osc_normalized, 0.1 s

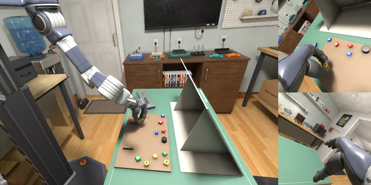R 485 -237 250, 64 -4 -77, 76 -6 64, 96, tips 15 -12 123, 21 106 124, 4 106 125, -13 107 122, -28 104 102. L 505 189 57, 0 -1 -100, -23 -97 1, 8, tips 15 -34 124, 24 -56 125, 7 -57 125, -10 -43 56, -22 -42 51. Base. Camera 734 -234 471, -40 77 -49, 90 43 -7

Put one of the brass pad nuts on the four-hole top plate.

[0.000, 0.000, 0.000, 0.000, 0.000, 0.000, -1.00, 0.000, 0.000, 0.000, 0.000, 0.000, 0.000, 0.000, 0.000, 0.000, 0.000, 0.000, 0.000, 0.000, 0.000, 0.000, -0.018, 0.170, 0.005, 0.007, -0.011, 0.226, 1.00, 0.000, 0.000, 0.000, 0.000, 0.000, 0.000, 0.000, 0.000, 0.000, 0.000, 0.000, 0.000, 0.000, 0.000, 0.000, 0.000, 0.000, 0.000]
